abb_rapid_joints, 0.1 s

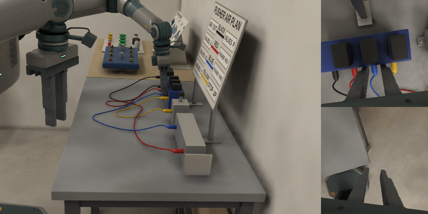R joints 125 75 -101 120 -71 105 -117, 440 -435 227, 0 0 -100, -29 -96 0, 28. L joints 105 42 -114 96 -86 72 -119, 667 277 55, 12 1 -99, 15 -99 1, 28. Torso joints 650. Base. Camera 711 -1225 604, -3 92 -38, 100 7 7
T_ROB_R: MoveAbsJ [124.9,75.0,-101.3,119.7,-71.2,104.9,-116.8], vmax, fine, tool0;
T_ROB_R: g_MoveTo 27.7;
T_ROB_L: MoveAbsJ [105.1,42.5,-113.6,96.4,-86.3,72.0,-119.2], vmax, fine, tool0;
T_ROB_L: g_MoveTo 27.6;
Set_torso [650.4];
Set_base [0.0,0.0,0.0];

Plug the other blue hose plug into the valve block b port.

T_ROB_R: MoveAbsJ [124.9,75.1,-101.3,119.8,-71.1,104.9,-116.8], vmax, fine, tool0;
T_ROB_L: MoveAbsJ [105.4,42.6,-113.6,96.9,-86.2,72.2,-118.9], vmax, fine, tool0;
Set_base [-0.2,0.0,0.0];
